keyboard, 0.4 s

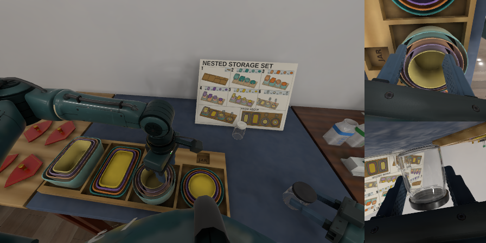R 336 443 162, -58 30 75, -79 0 -61, 54. L -46 412 227, 2 100 0, -39 0 -92, 53. Base. Head 8 43. Camera 517, 0 68 73, 100 0 0

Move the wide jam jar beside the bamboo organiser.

R> r7 x11 L> x1
